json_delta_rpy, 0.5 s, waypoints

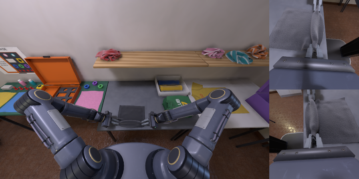R 346 -72 23, 1 76 -66, 100 -2 0, 12. L 350 148 22, -1 -75 -66, -100 1 0, 11. Base. Head 0 48. Camera 51 0 774, 67 0 -74, 0 -100 0

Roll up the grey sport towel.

{"right": {"position": {"x": 0.2, "y": -0.3, "z": -0.9}, "rotation": {"roll": -0.1, "pitch": 0.0, "yaw": 0.0}, "grip": 0.05}, "left": {"position": {"x": 0.5, "y": 0.5, "z": -1.4}, "rotation": {"roll": 0.2, "pitch": 0.0, "yaw": 0.1}, "grip": 0.05}, "base": {"forward": 0.1, "left": 0.0, "turn_left": 0.0}, "head": {"pan": 0.1, "tilt": 0.0}}
